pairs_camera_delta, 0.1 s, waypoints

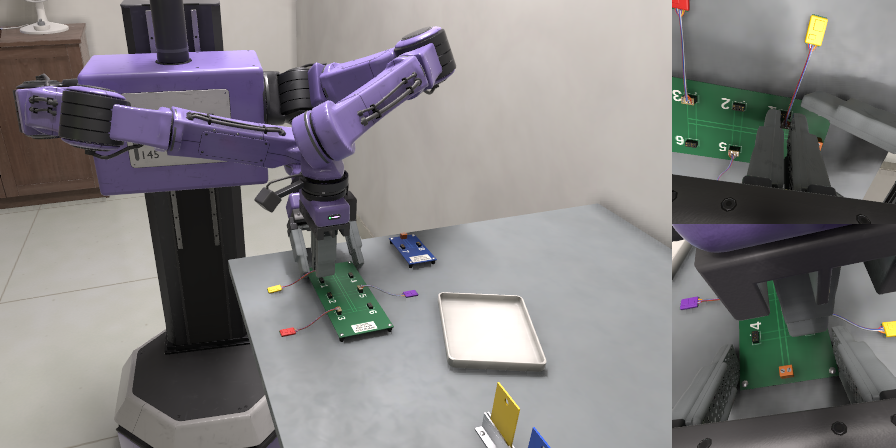R -7 64 927, 23 91 -35, -95 14 -28, 79. L -19 63 889, -1 88 48, -32 -46 83, 9. Camera 519, 1 -88 -48

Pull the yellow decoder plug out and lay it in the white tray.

R: position x=-1 y=+9 z=+5 rotation rx=+1.2 ry=-0.3 rz=+0.8 grip=-10 | L: position x=+1 y=+1 z=-1 rotation rx=-0.4 ry=+0.2 rz=+0.3 grip=-9
